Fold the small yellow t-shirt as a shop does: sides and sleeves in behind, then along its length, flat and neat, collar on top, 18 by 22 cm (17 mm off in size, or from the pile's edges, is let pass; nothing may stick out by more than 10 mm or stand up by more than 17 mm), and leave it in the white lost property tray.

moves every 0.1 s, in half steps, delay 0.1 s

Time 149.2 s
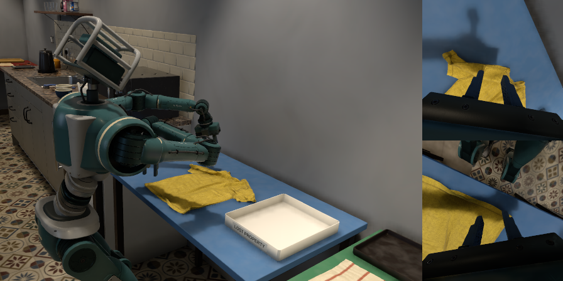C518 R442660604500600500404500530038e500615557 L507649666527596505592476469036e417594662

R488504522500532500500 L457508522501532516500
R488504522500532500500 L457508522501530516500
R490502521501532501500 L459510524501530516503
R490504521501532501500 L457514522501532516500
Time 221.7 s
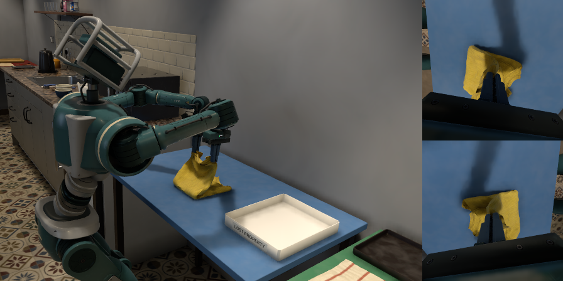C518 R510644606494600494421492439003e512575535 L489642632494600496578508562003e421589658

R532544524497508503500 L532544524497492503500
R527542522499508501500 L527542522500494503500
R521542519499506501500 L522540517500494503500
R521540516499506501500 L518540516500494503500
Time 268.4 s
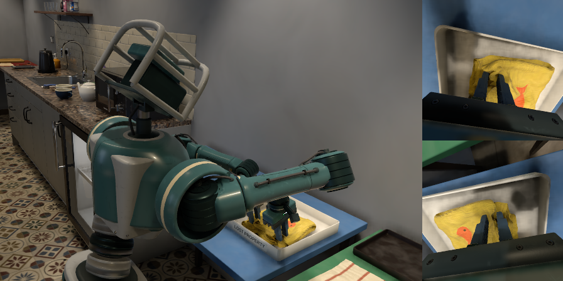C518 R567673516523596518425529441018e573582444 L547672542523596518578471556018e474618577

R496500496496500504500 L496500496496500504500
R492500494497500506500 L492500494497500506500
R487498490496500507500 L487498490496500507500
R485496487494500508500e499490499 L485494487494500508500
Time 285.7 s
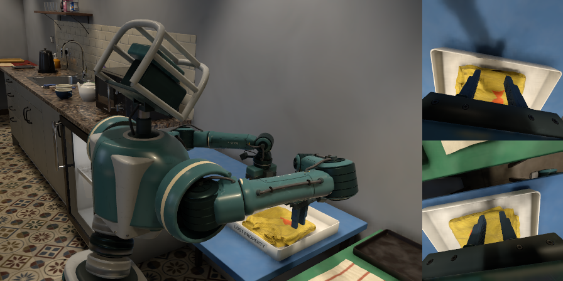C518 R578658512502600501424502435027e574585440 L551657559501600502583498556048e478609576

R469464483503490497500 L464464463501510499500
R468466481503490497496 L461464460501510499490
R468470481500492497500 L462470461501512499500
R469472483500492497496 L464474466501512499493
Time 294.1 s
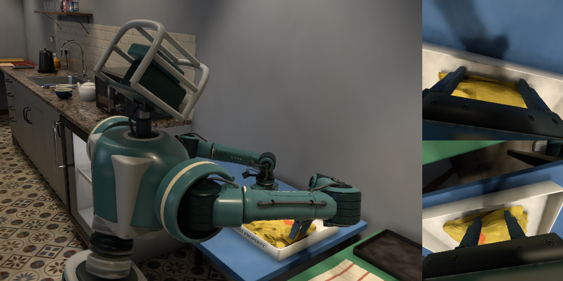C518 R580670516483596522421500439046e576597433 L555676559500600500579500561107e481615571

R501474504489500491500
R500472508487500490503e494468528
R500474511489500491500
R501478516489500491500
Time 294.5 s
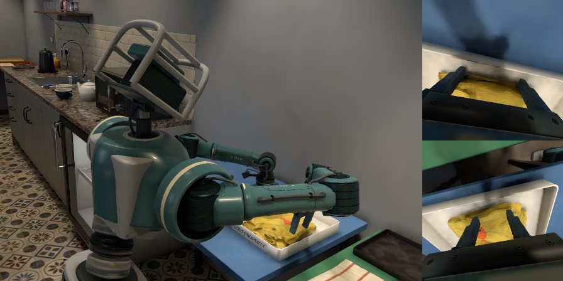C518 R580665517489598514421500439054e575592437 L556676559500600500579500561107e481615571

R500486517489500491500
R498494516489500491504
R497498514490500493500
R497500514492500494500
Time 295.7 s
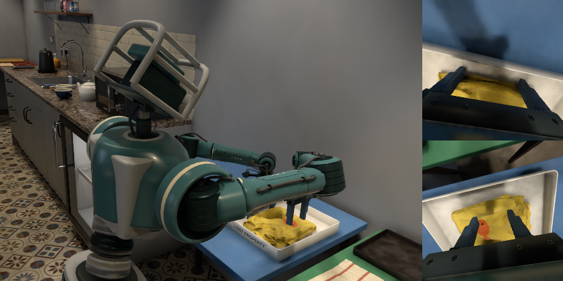C518 R579662523500600500421500439058e571588451 L556676559500600500579500561107e481615571

R500498500 L499500501
R500498497500498500500 L497498503
R497496494 L494496508
R494494491500498500497 L490494513
R490490490500496500500 L491490511500502500500
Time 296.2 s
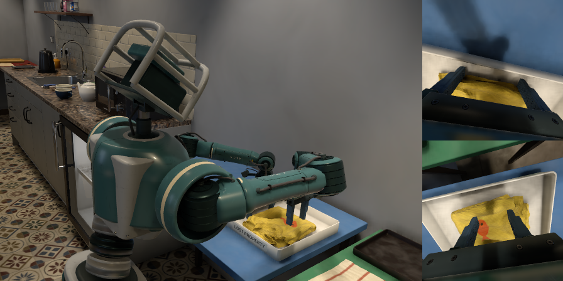C518 R578661523500600500421500438058e572588450 L555675560500600500579500561107e481615572

R490490487500496500496 L496486504
R490486484501496499500 L500474500
R490484481501496499500 L499464499
R488480481501494499500 L499458499500502500500
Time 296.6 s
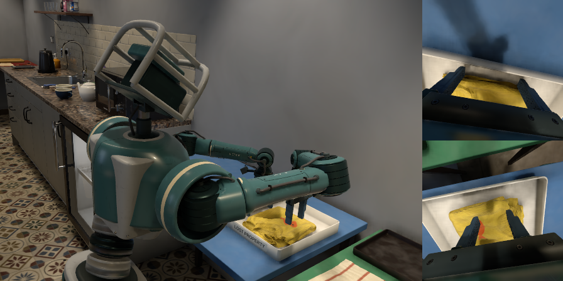C518 R577659520501600501423501436054e572586447 L554671561500600500580500561107e479614573

R488482481499494499496 L496458499500502500493
R486482483499494499500e500480483 L496460496500504500500
R486484483501496499497 L493462493501506499485
R485482481501496499500 L486464486501508499500
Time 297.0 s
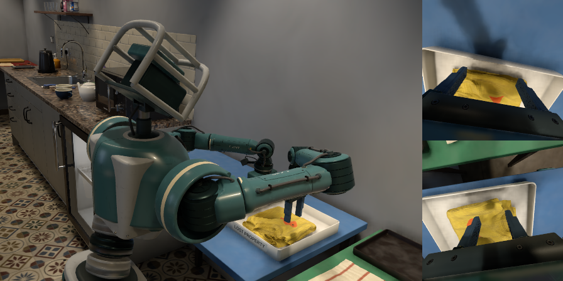C518 R574655516502600501426502433047e573583443 L553663561500600500581500559096e479610575

R483482480501494499500 L480462483501508499489
R482480481501494499500 L476462478501508499500
R482482481501494499496 L473464476501508499490
R485484481501494499500 L471468473501510499500
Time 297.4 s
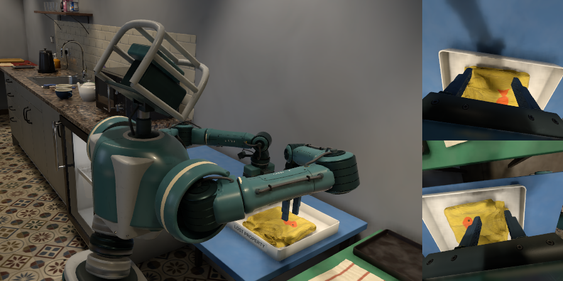C518 R570651512503600502428504430043e573580438 L548655556501600502584498554076e476607578

R483486483499494499497 L471470470501510499489
R482484481499494499500 L468470467501510499500
R480484480501494499500 L468472470501508499490
R480486480501492499500 L469476471501510499500
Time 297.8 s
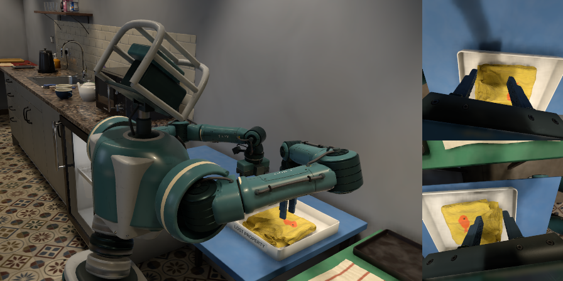C518 R567647508504600503432505427040e574578434 L542649550503600503588496548057e473604580

R482488481500492500495e497486486 L472478474500512500493
R482488484500494500500 L475482474500512500500
R482488484500494500500 L475484477499510501493
R483490483499494501500 L475486477499510501500
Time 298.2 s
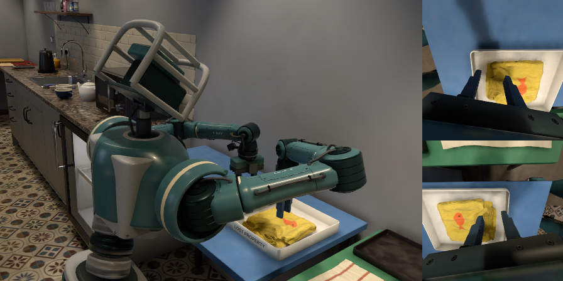C518 R563645505505600504435506424035e573575430 L536644545504600504591495540041e471602582

R483490483499494501496 L475486477500512500496
R483492486500494500500 L476488478500510500500
R486494489499494499500 L480490483501508501496
R490496490 L485494487501506501500
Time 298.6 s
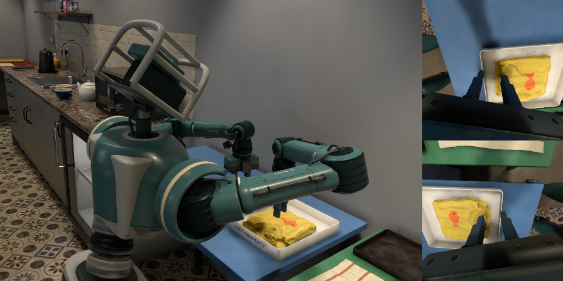C518 R559643501504600503439505421031e573574427 L531642540504600503594495534031e469602583

R493496493500496500500 L487496487500506500500
R494496494 L490496490
L494498494499502501500
R497500500
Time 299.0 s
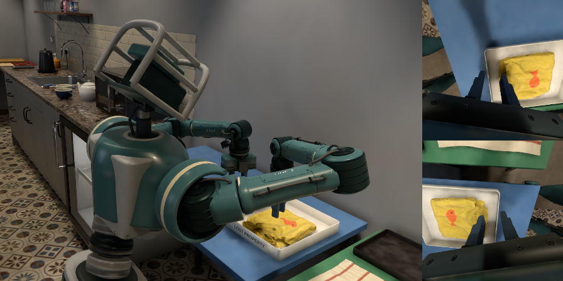C518 R558642500504600503441505420031e573574426 L529641538504600503595495531030e469601583

L500500500
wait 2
R501500501 L503500500
R503502503 L504502501
R507506507499502501500 L508506503500498500500
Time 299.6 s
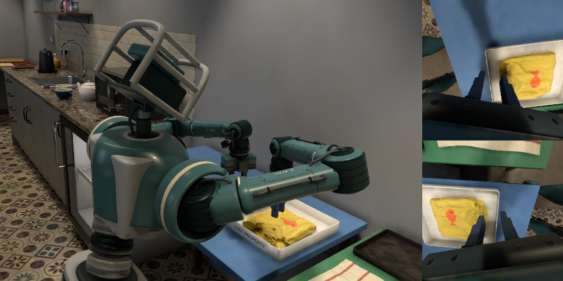C518 R558642500504600503441505420031e573574426 L529641538503600503595496530030e469601583

R510510513499504501503 L511510503500496500504
R510512516499506501500 L517512503500494500500
R511514517500506500503 L517514503499494501503
R512516519500506500500 L518516504499492501500
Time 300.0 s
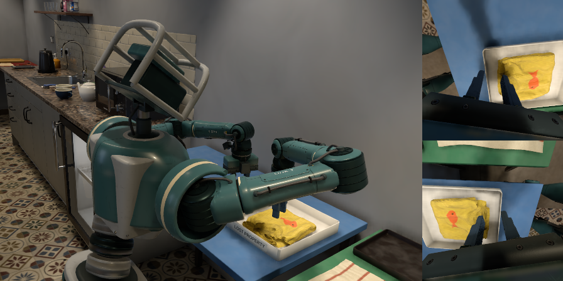C518 R559644502504600502439504421034e573575429 L531642539503600503594496533034e470602582

R515520521500506503504 L523520506499490501503
R517524523500508503500 L525524506499490501500
R517526523499508501504 L524526505499490501504
R517526523499510501500e498508527 L523528506500490500500
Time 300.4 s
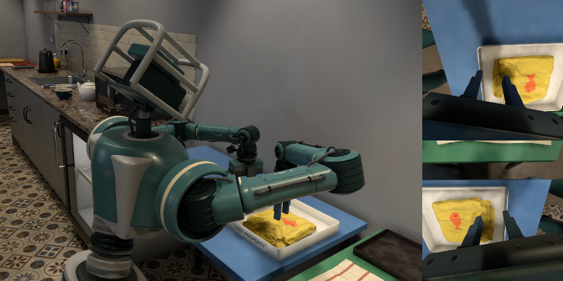C518 R562648507502600502435503424041e574578433 L536646540502600502592498539040e473604580

R515528524499510501504 L525528506500488500504
R517530523499510501500 L525530506499488501500
R515534521499510501505 L523532506499488501504
R514534520500510503500 L521534505499490501500
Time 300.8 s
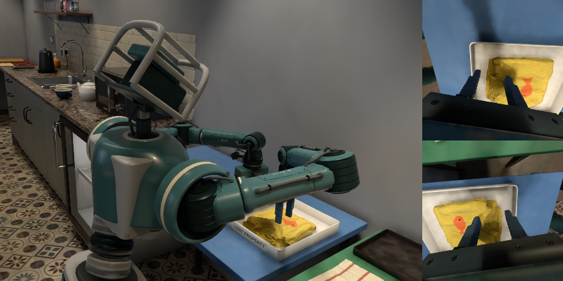C518 R566654511501600500430501429049e573580439 L541652541501600501589499546048e476606578

R512534521500510503500 L521534505499490501500
R512534521500510500500 L521534505499490501500
R511536520500508500500 L518536504500490500500
R510536516500508500500 L517538506500490500500
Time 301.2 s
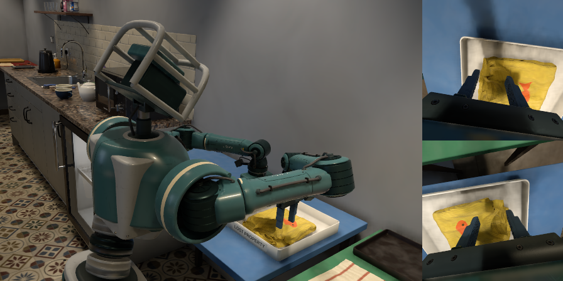C518 R568661516500600500425500434054e573585444 L545659542499600500585501553052e478610576

R510536513500508500500 L513536504500492500500
R506534509501506499500e498514513 L507534502
R501532504501504499500e498510510 L504532501501496499500
R499528501e498510510 L500528500
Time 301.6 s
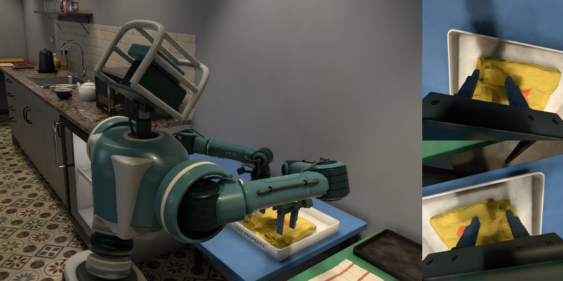C518 R570669518500600500421500438054e573589447 L548667543499600500582501557052e480613574

R500526500 L500526500
R501522499 L500522500
R500518500 L500520500
R500514500 L500514500
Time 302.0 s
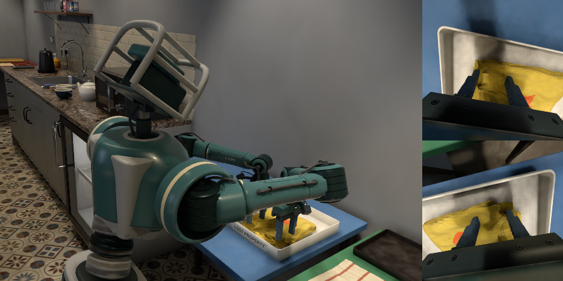C518 R570674519501600500421500439054e573591448 L548672543499600500581500558052e479616573

R500508500 L500508500
R500504500
hold
hold
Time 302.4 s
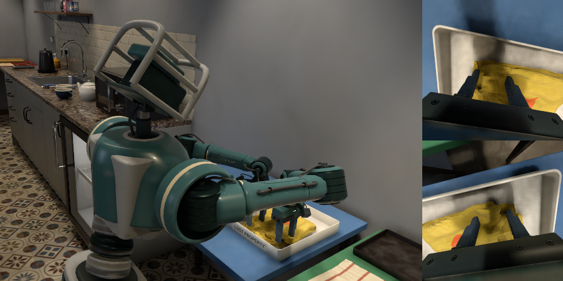C518 R570676519501600500421501439054e573593449 L548674543500600500581500558052e479616573

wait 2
R500504500 L500502500
L500504500
R500506500 L500506500
R500506500
hold
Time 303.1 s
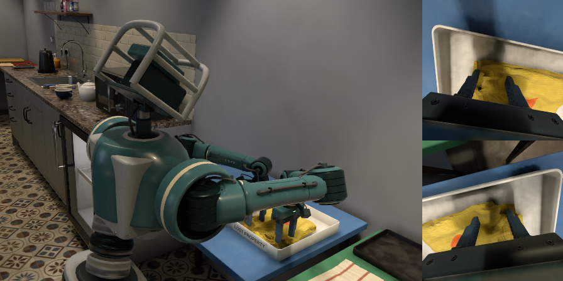C518 R570676519501600500421501439054e573593449 L548675543500600500581500558052e479617573

L500504500
R500504500499500501500
hold
hold
R500504500500500500500 L500504500500500500500
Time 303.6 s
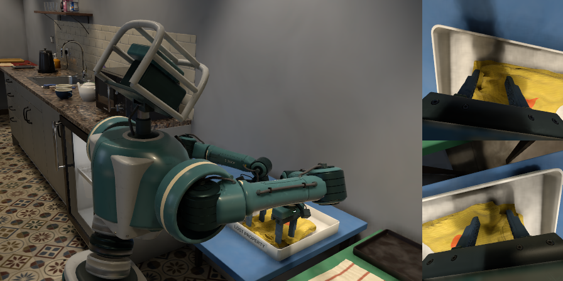C518 R570677519501600500421500439054e573593449 L548675543500600501581500558052e479617573

R500502500503500497500 L500504500501500496500
R501504499506500494500 L500504500504500493500
R500504497506500494500 L500504500504500493500
R499504499504500496490 L500504500503500494490
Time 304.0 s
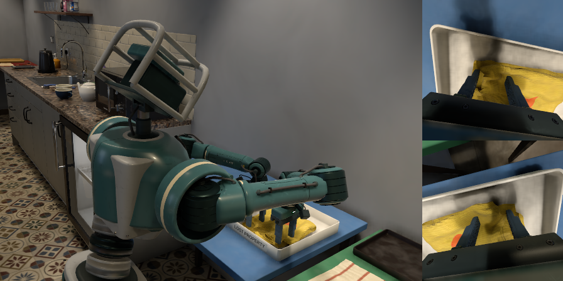C518 R570677519503600503421504439054e573593448 L548675543503600503581496558052e478617573

R500506500503500497490 L500504500503500497490
L500506500
hold
R501506499497500500493 L500506500499500501493
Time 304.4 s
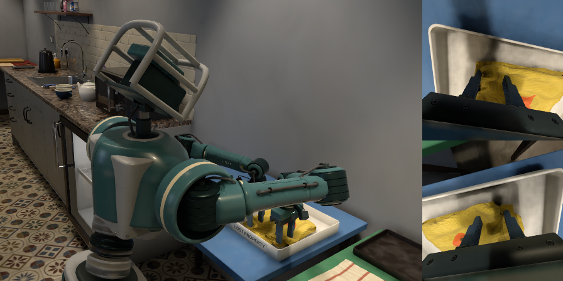C518 R570677519505600505421507439044e573592447 L548675543506600504581493558043e478617574

R501506499499500499500 L499506499500500500500
R500506500501500499490 L499506499501500499490
R499506499501500499490 L497506500501500499492
R500506497500500500490 L499506501500500500490
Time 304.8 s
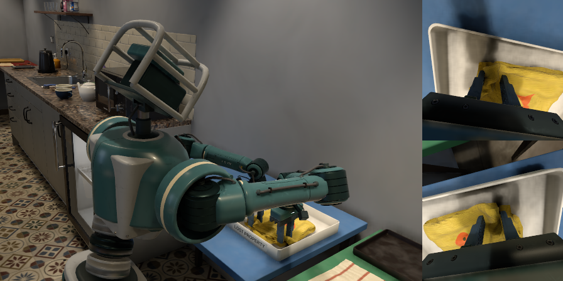C518 R570677519506600505421508439029e573592447 L548675542507600505581492558028e478617574

R501506499499500499500
R501506499500500500497 L499508501500500500497
hold
R499508499499500501492 L499506501501500501492
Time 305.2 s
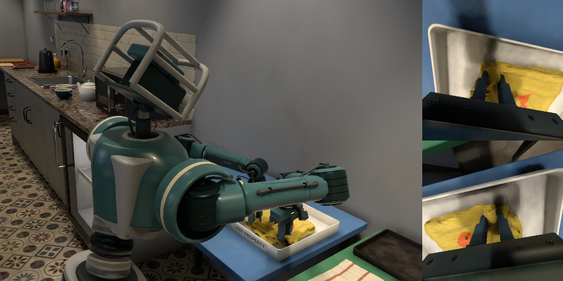C518 R570677519507600506421509439021e573592447 L548675543507600505581491558020e477617574

hold
R499506499
hold
R499508499500500500493 L499508501499500501493
hold
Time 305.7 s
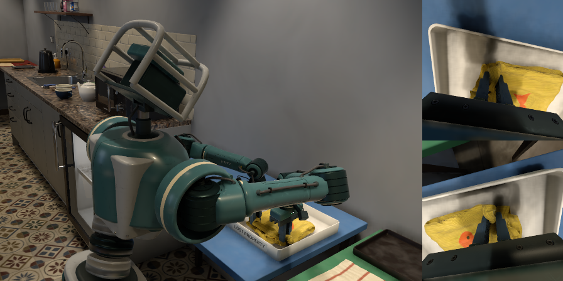C518 R570677519506600506421509439014e573592447 L548675543507600505581491558014e477617574

R501506499 L499506501
hold
hold
L499508501
hold
L499506501
hold
hold
hold
R501508499
L499508501
R501506499
hold
L499506501
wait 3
L499508501
hold
hold
R501508499 L499506501
hold
hold
R501506499
L500508500
hold
hold
L499506501
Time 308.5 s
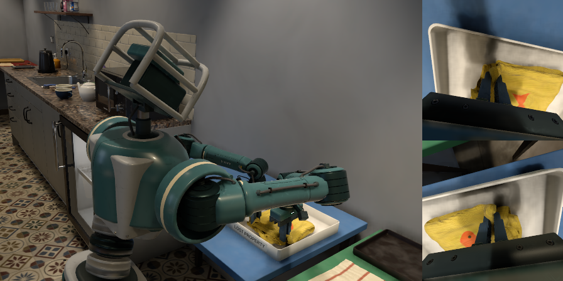C518 R570677519507600506421509439008e573592447 L548675542507600505581491558009e477617574

hold
hold
hold
hold
L499508501
hold
hold
R501508499 L499506501
hold
hold
hold
R501506499 L499508501
hold
hold
hold
hold
L499506501
hold
hold
L499508501
hold
R501508499
hold
L499506501
R501506499
hold
L499508501
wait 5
R500504497497500500500 L499504501
R500498497 L499498501
R500486497 L501488501501500501500
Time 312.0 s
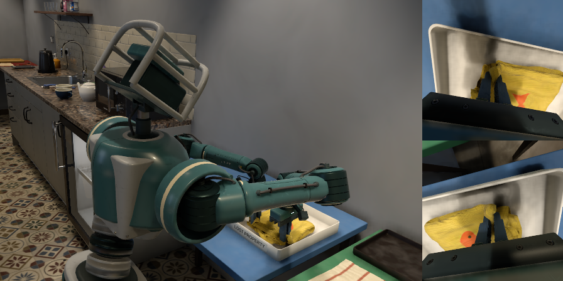C518 R570677519507600506421509439008e573592447 L548675542507600505581491558009e477617574

R500476497 L503476503
R501468499 L503468503
R500466500 L503466503
R501464501 L506466503
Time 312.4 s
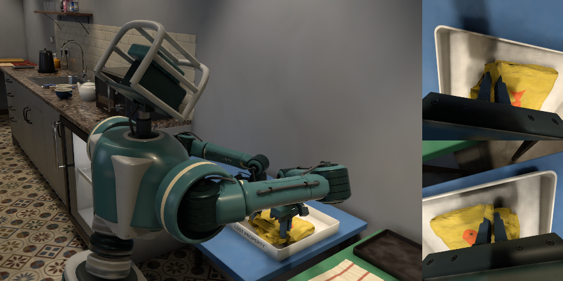C518 R570672518507600505421508439007e573590446 L549671543507600505581491558008e478615575

R503464503 L507464504
R506464506 L507464504
R506468506 L507468504
R504478504e497484503 L507476504
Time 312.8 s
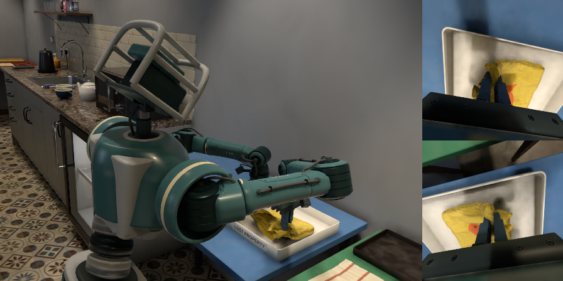C518 R571665519507600505421508439007e573587445 L549663544506600505581492558008e479611575

R504488501 L504488504
L501496501
R500498500
hold
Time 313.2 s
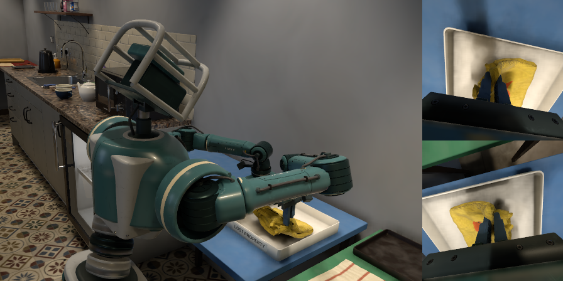C518 R572662519506600505421508439007e573585445 L550660544507600505581492558008e479609575

L500500500
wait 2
R501498501 L501496501
R504494504 L504492504
R507486507 L508486506
R510480507499500501500 L510480507500500503500
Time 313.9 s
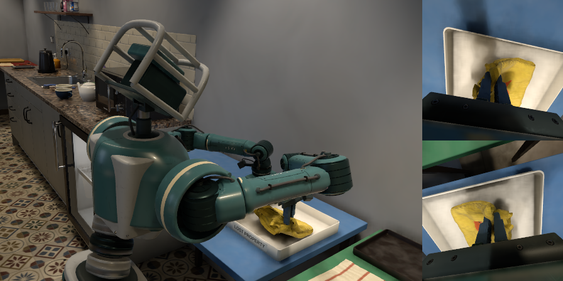C518 R572661520507600505421508439007e573584445 L551659545506600505581492558008e479609575

R511472509 L514472509
R513466510499500501500 L517468512499500501500
R514460511499500501500 L515462513
R511458509 L513456510499500501500
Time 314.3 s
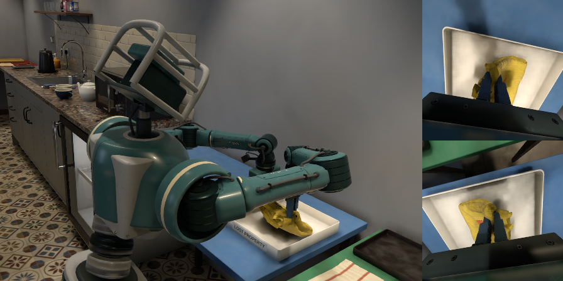C518 R574655522505600504421507439007e572583446 L554653547505600505581493558008e481606573

R508456506497500503500 L510454507
R504450504 L507450504497500503500
R501446501497498503500e493474501 L501448501497500503500
R496444499497500503500e491470503 L497444500497500506500
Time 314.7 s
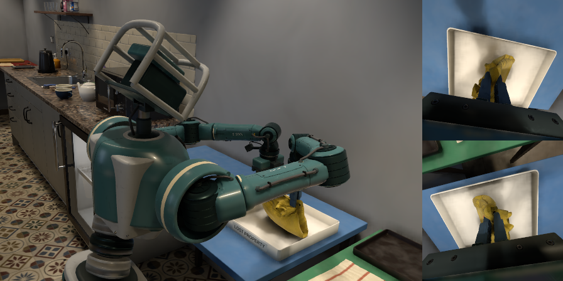C518 R576645523504600502421504439007e571580447 L556643548503600503581495558008e483601572

R493444496496500504500e492472500 L494444497497500506500
R489448494496500504500 L493446496e503460497
R489452494 L490452496497500503500e496454501
R486456494497500503500 L486456497e494452503
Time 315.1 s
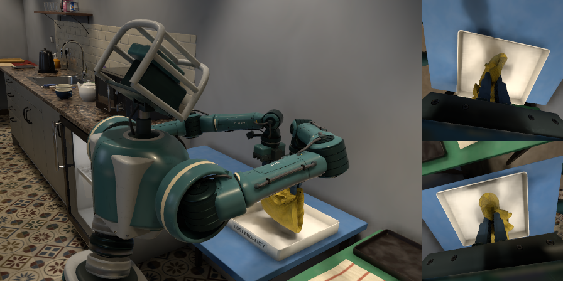C518 R574634522501600500421501439007e570574447 L554632547501600502581499558008e485594571

R485460493 L485460496e490456504
R482466493 L483466494499500501500e486460505
R482474493 L482472493e486466505
R485480493 L483478494e489474506
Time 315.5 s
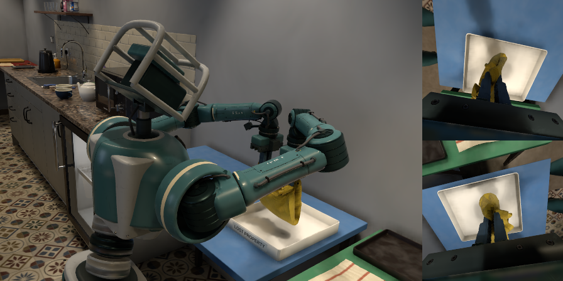C518 R571626521500600499421499439007e569570446 L551624546499600500581500558008e482585572

R489486494 L487486496
R492490497 L492492497
hold
L500498500
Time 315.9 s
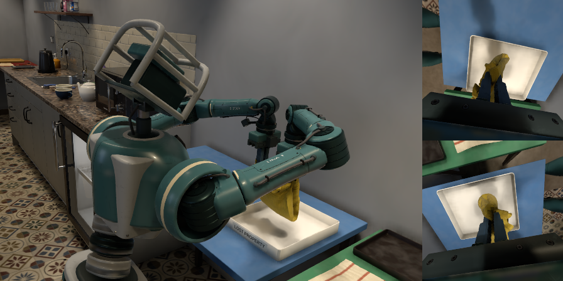C518 R569623520500600499421499439007e568568445 L549621545499600500581500558008e480582573

hold
hold
hold
hold
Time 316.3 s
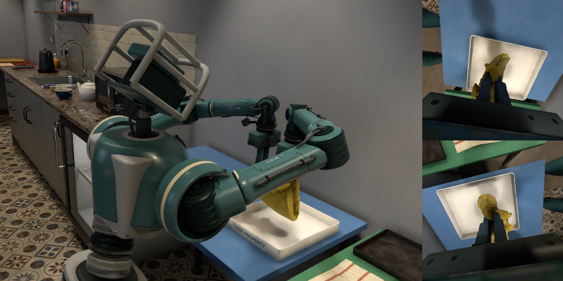C518 R568623520500600499421499439007e568568445 L549621546499600500581501558008e480582573

hold
hold
hold
hold
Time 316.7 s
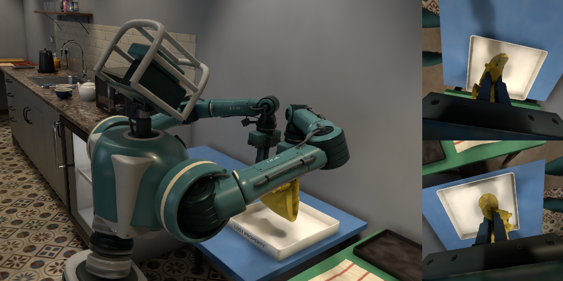C518 R568623520500600499421499439007e568568445 L549621546499600500581501558008e480582573

hold
hold
B500502500
B500505500
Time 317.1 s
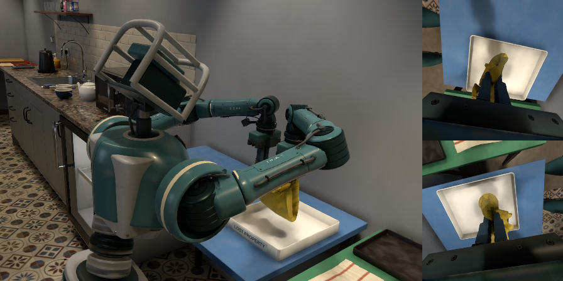C518 R568623520500600499421499439007e568568445 L549621546499600500581501558008e480582573

B500510500
B500514500
B501519500
B501522500
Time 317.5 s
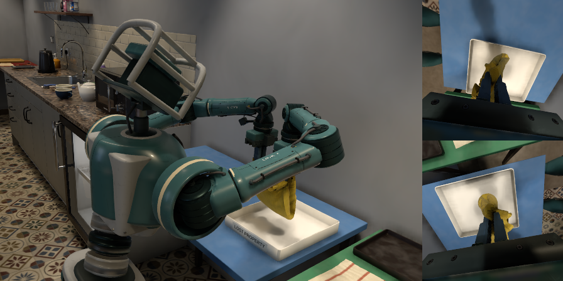C518 R566623523500600499421499439007e566568448 L546621549499600500581501558008e478582576

B501526500
B500529500
B501532500
B501535500
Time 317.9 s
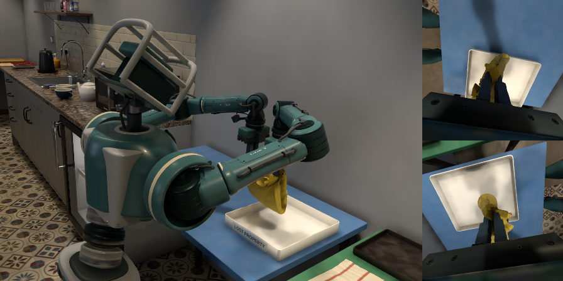C518 R559623532500600499421499439007e560568456 L540621558499600500581501558008e472582584

B501537500
B501538500
B501539500
B501539500
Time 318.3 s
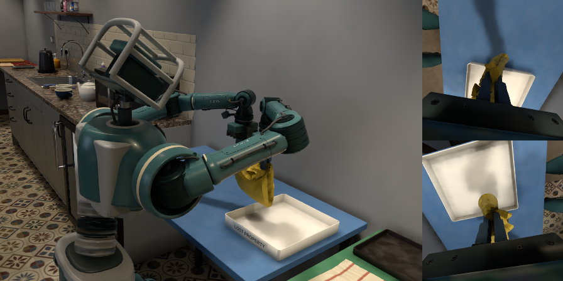C518 R550623545500600499421499439007e551568469 L530621571499600500581501558008e464582597

B501540500
B501539500
B501538500
B501536500
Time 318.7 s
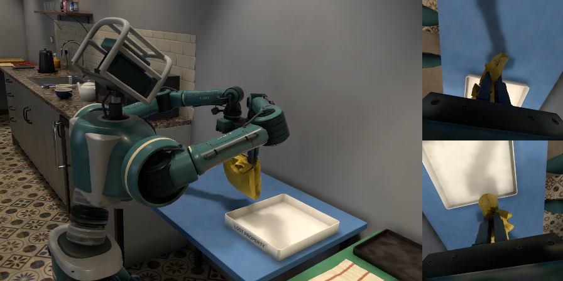C518 R541623559500600499421499439007e542568482 L521621584499600500581501558008e454582610

B501535500
B500532500
B500529500
B500526500
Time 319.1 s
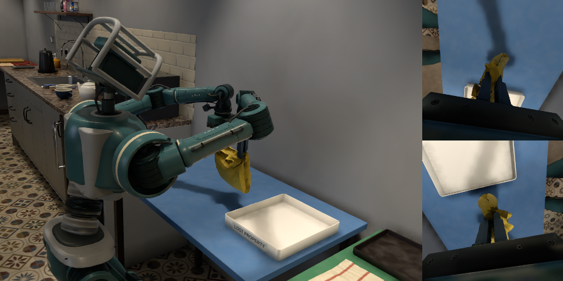C518 R532623570500600499421499439007e533568494 L513621596499600500581501558008e445582622

B501522500
B501518500
B501514501
B500510500
